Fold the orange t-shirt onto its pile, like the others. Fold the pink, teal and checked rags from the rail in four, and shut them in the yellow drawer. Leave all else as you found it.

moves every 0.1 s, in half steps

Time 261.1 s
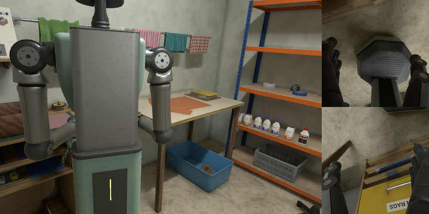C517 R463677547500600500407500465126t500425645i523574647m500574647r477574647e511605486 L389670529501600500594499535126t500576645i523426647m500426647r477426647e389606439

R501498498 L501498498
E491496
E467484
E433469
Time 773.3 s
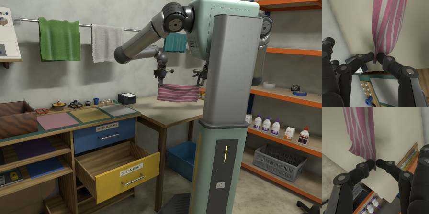C517 R580575666478582552483444581000t500490644i523586642m500508646r477590639e654546589 L506574651499582557517557419001t500511644i523422645m500492645r477422645e451519557

R500500498e450530451
Re453526454
R503498497e459520457
Re464516463
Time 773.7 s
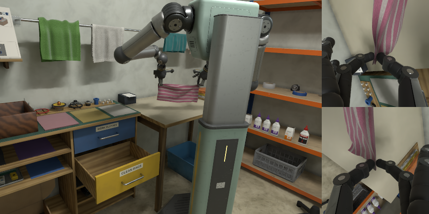C517 R580575666478583552483444581000t500490644i523586642m500508646r477590639e644553578 L506574651499582557517557419001t500511644i523422645m500492645r477422645e451519557

Re473510465
R502498499500500498500e467514457
Rt500506498m500491497e475510465
Rt500505498m500493497e487506476
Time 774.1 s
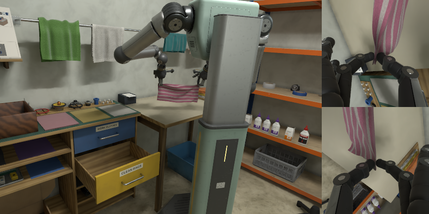C517 R580575666478583552483445581000t500490644i523586642m500508646r477590639e637556570 L506574651499582557517557419001t500511644i523422645m500492645r477422645e451519557

Re491504477
Re492502480
Re496502483
hold
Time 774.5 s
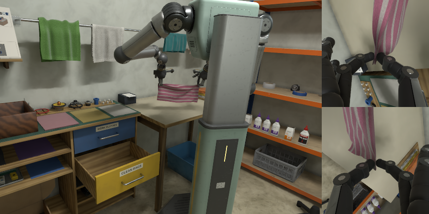C517 R580575666478583552483444581000t500490644i523586642m500508646r477590639e635557565 L506574651499582557517557419001t500511644i523422645m500492645r477422645e451519557

R498498489500502500500e499502487 L497496495498500501500
R494496480498504501500e501500488 L492494492496502501500
R485494468497506503500m500492497e508500494 L484494490496506499500
R480492461496508501500m500493497e513498497 L476492488494508499500
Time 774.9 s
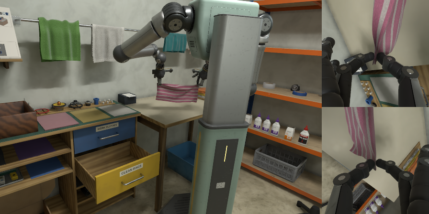C517 R578574661479583551486446583000t500490644i523586642m500508646r477590639e635557562 L503573649500584555515554417001t500511644i523422645m500492645r477422645e449518556

R478492454494508501500 L475490486494510501500
R478492454493508503500 L475490486494510501500
R478492454493508503500 L475492486492508498500
R478492454493508503500 L476492488492508498500
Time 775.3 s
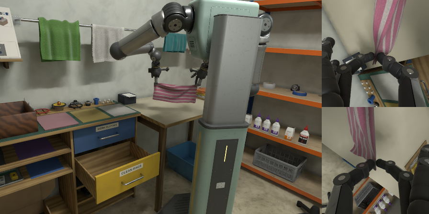C517 R573573651481586548492450586000t500490644i523586642m500508646r477590639e639557562 L497572647505586550509550414001t500511644i523422645m500492645r477422645e446514554

R477492456495508503500 L476492488494510501500
R477492456495506503500 L475492486494510501500
R477492456493506503500 L475490486494510501500
R478492454493508504500 L477490486492508500500
